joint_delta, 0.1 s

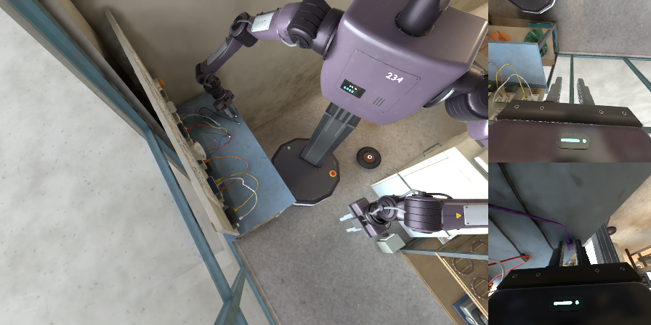R joints -21 56 -8 48 -67 15 -50, 149 -500 15, 0 49 -87, -100 0 0, 22. L joints 63 66 -77 126 -70 -24 115, 407 197 284, 26 -14 -96, 48 88 0, 30. Torso joints 935. Base. Camera 632 -44 1125, -24 -21 -95, -56 83 -4

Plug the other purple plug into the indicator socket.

R502499498499500499500478 L500499500499500500500500 B500500500
